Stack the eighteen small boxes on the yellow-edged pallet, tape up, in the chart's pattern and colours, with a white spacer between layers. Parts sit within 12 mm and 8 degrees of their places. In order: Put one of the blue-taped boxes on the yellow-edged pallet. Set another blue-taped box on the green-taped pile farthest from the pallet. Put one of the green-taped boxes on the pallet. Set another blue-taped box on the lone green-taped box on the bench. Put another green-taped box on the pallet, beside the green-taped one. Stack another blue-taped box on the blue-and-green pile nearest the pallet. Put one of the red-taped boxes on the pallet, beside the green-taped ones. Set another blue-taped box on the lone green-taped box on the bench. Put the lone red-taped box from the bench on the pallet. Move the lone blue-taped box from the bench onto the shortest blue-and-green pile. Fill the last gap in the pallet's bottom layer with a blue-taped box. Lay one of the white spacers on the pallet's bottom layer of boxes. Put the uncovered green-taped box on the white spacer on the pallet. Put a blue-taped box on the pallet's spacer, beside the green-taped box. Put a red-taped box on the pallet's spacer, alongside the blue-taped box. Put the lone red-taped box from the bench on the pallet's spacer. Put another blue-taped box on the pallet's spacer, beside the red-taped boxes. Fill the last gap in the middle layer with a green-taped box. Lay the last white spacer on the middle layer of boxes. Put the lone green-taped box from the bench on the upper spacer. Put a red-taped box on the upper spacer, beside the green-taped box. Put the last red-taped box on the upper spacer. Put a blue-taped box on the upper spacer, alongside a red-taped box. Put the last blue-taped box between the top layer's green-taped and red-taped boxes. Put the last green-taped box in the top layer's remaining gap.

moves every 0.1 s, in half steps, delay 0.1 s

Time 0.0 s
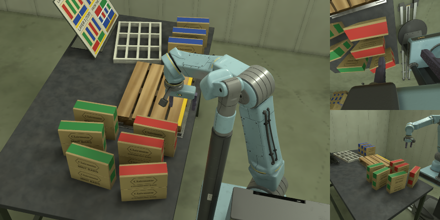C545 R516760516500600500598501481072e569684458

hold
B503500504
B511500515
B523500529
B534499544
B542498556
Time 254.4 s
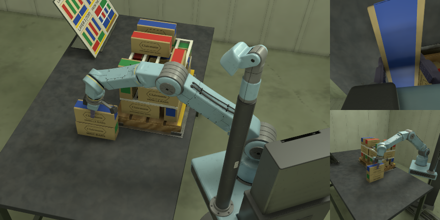C545 R434805542483598503520500598057e515726514

R500440500
R500412500
R500396500
R498390499
R500394500
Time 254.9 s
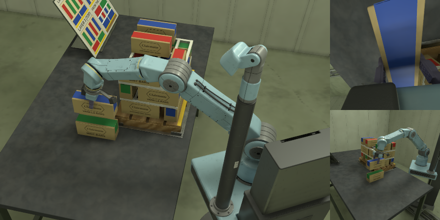C545 R434785542483598503520500598057e519720513

R498394499
R500394500
R502394501
R510398503
R534408512
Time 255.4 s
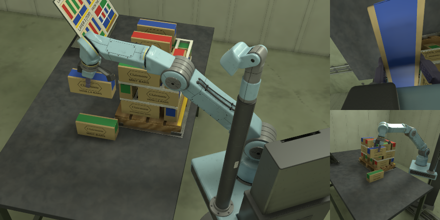C545 R435756542483598503520500598057e519720514

R560426521
R582440532
R589454538
R591468545e574436496
R591474551e570446497
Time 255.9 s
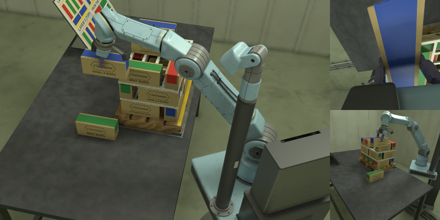C545 R453739550482598503519500598057e537702514

R590482557
R584488564
R577498574501502498500
R571504581
R559518584500500500500
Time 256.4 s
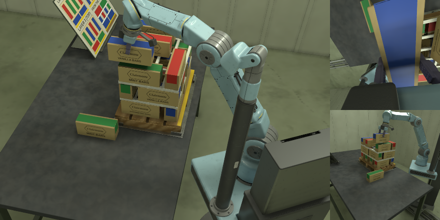C545 R474736565483598503520500598057e549694517

R549530583
R533554572
R521574556
R509574527
R504560507
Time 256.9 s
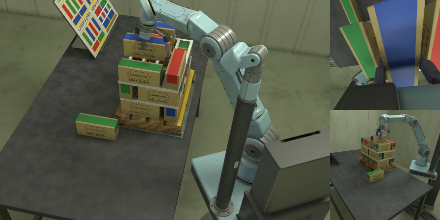C545 R486749585483598503520501598057e552696526

R500532500
R500510500
hold
hold
R501508498
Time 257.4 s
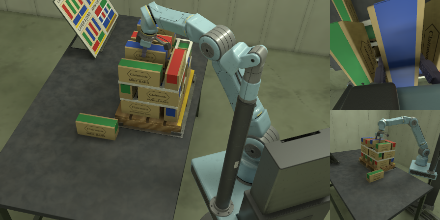C545 R486757586483598503520500598057e552697527

R500520500
R500526500
R500524500
R500512500
hold
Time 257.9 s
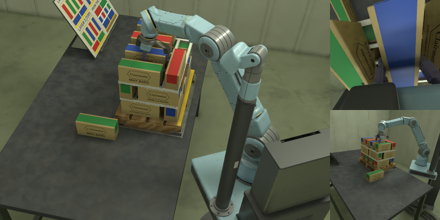C545 R486763586483598503520500598057e551697527

hold
R500504500500500500515
hold
hold
hold
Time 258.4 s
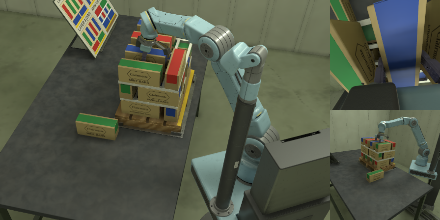C545 R486763586483598504520500598070e551697527

hold
hold
R501490498
R500470494
R493444488
R482424482
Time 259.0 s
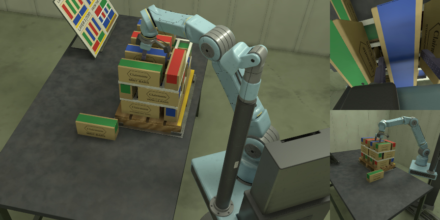C545 R486759585483598504520500598072e552697527

R467424472
R446438455
R430462440e460516478
R423490434e453520476
R421510434
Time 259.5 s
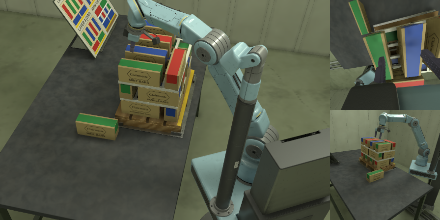C545 R473743574483598504520500598072e547698523

R423528436
R426542437
R432552441
R437562444
R443568451
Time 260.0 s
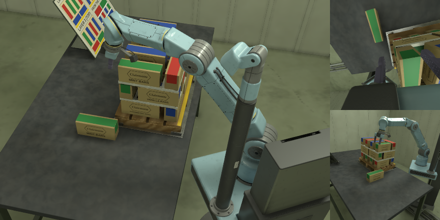C545 R453753557483598503520500598072e535705517

R447576454
R451580459
R457586463
R462590466
R470592473
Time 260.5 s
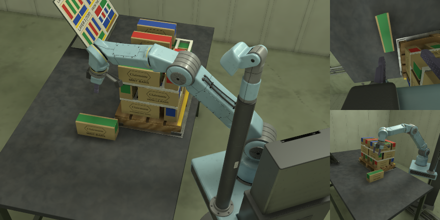C545 R439778545483598503520500598072e522716513

R475598478500498500500
R480598484
R485604487
R490594491e473536492
R497576495e479530494
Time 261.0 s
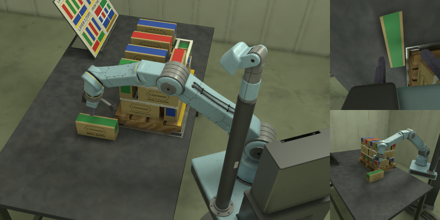C545 R434803540483599503519501598072e515725512

R499546498
R500522500
hold
hold
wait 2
R500518500
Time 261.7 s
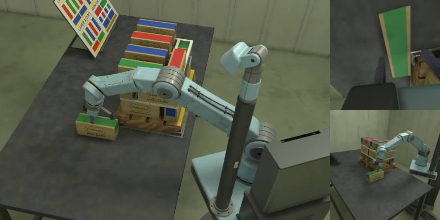C545 R433811540483598503519500598072e512729512

R498540501502502501500
R498550501
R499548502500500500500
R503542505
R502532507
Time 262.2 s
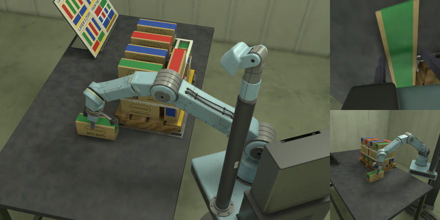C545 R433821540483598504520500598072e510734512

R501516504
hold
hold
R500500500500500500460
R500500500500500500460
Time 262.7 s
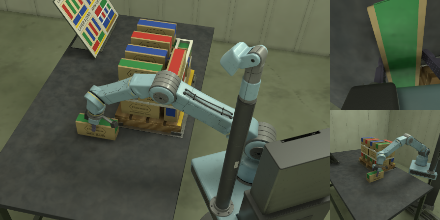C545 R433825541483598503520500598072e509736513

R500500500500500500460
R500500500500500500460
R500500500500500500490
R500500500500500500490
R500494500500500500490
R500470500
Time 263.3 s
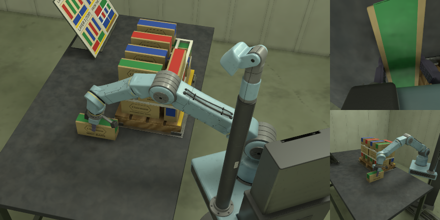C545 R433825541483598503520500598057e509736514

R500438500
R500412500
R500394500
R500388500
R500392500
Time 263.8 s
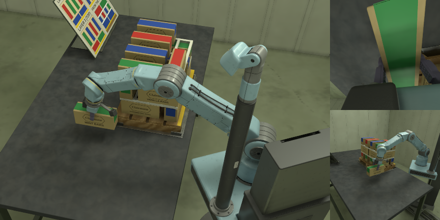C545 R433805541483598503520500598057e513728512

R498394499
R498390499
R500392500
R500394500
R501392502
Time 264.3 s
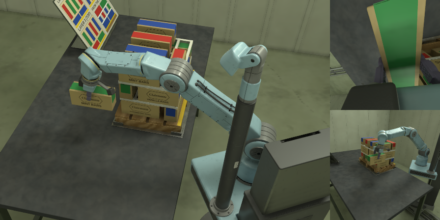C545 R433772541483598503520500598057e519720511

R505394505500502500500
R516394517500510500500
R529404529500516500500
R542412541500522500500
R552420550500526500500
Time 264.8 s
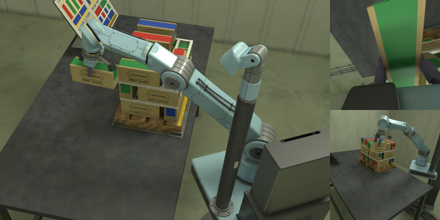C545 R438748546483599504528500596057e519720514

R564430560502530501500
R567442563502534501500
R572450568500536500500
R572458568501536498500
R575464571501538498500
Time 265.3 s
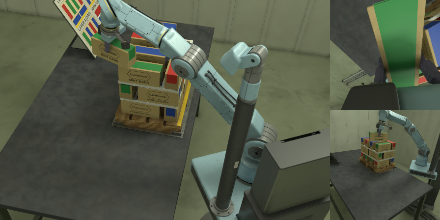C545 R456731562485598509556501583057e528712520

R576468568500538500500
R576474570500538500500
R574478569502536499500
R574484569502536499500
R574488567500536500500
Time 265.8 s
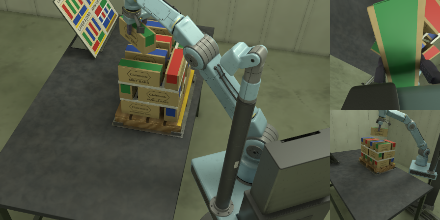C545 R478724583490598515584500555057e540704526

R574492567500536500500e520492518
R572494567501536498500
R572500567501538498500
R574504567500538500500
R576510568500536500500
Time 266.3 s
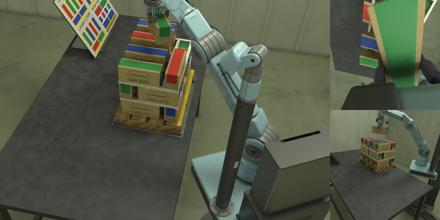C545 R496724600495599517597500526057e545703531

R576516568501536498500
R574526567501536498500
R571536564501536498500
R568552559501534498500
R556568551500528500500
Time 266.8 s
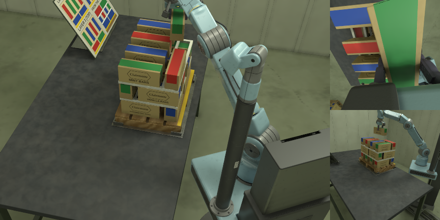C545 R518733620502599517599500489057e551704540

R537584531500518500500
R521594514501510498500
R505586504
R501564498
R499536496
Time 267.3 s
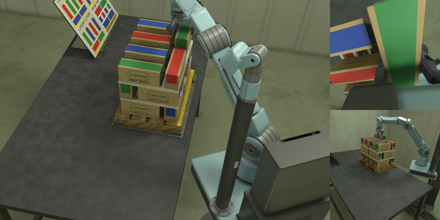C545 R523756625503598517598500480057e550704539

R499510498
hold
hold
R500508500
R502520501
R501526498
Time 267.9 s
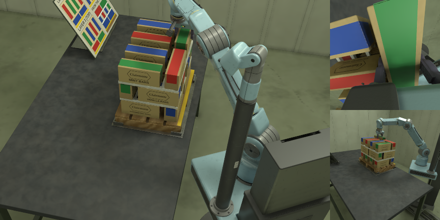C545 R523758625503598517598500480057e550704539

R501522498
R501512498
hold
hold
R500500500500500500515
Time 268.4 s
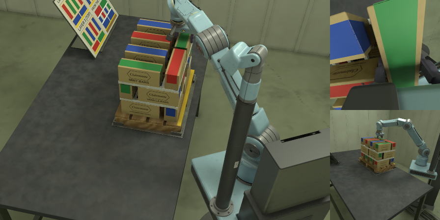C545 R523763625503598517598500480057e549705539

hold
hold
hold
R498490499
R494474500
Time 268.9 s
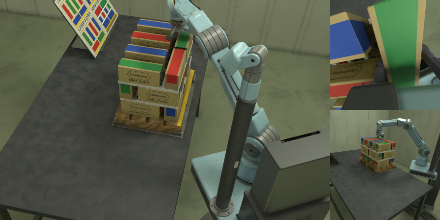C545 R523763625503599517598500480072e549705539

R494450500
R498430501
R507420490
R520422468e517472471
R529434448
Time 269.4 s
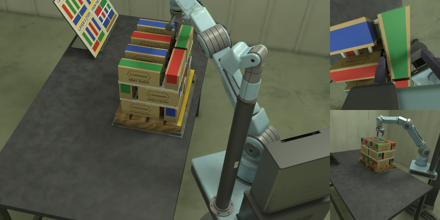C545 R523749624504598517598500480072e551703539

R538450434
R547466424
R550476419
R550490419
R548504418
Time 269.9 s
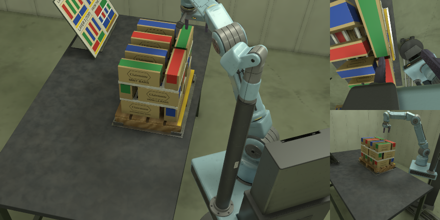C545 R533736606503598517598500480072e563689521

R541518429
R528528452
R515528475
R505514489
hold
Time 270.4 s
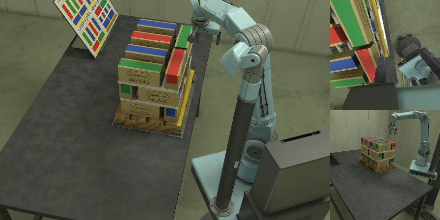C545 R543740590504598518598500480072e577682508

hold
hold
hold
hold
hold
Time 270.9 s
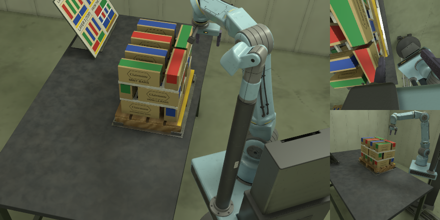C545 R543741590504598517598500480072e577682508

hold
hold
hold
hold
hold
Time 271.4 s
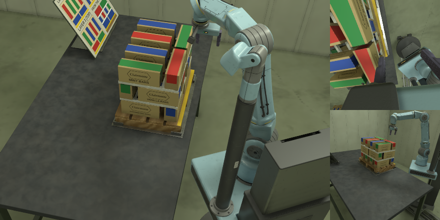C545 R543741590504598517598500480072e577682508

done
